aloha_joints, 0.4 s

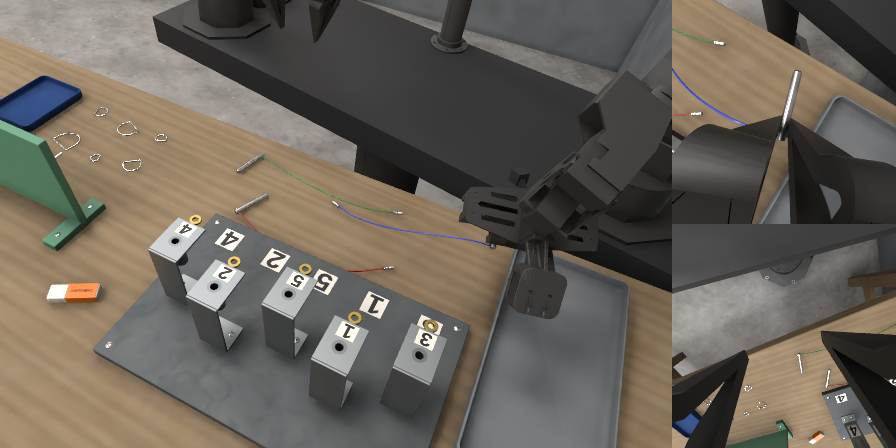R joints 62 18 70 -1 91 60, 277 -72 1033, 2 1 -100, -3 100 1, 66. L joints 10 11 104 18 81 31, 381 348 934, -30 -26 -92, -46 88 -10, 7. Camera 833 384 1408, -55 -34 -76, -59 80 6
[0.178, 0.186, 1.808, 0.319, 1.418, 0.542, 0.10, 1.079, 0.316, 1.221, -0.015, 1.590, 1.050, 1.00]

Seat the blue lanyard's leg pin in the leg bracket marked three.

[-0.011, -0.019, 1.809, 0.543, 1.482, 0.037, 0.00, 1.079, 0.316, 1.221, -0.015, 1.590, 1.050, 1.00]
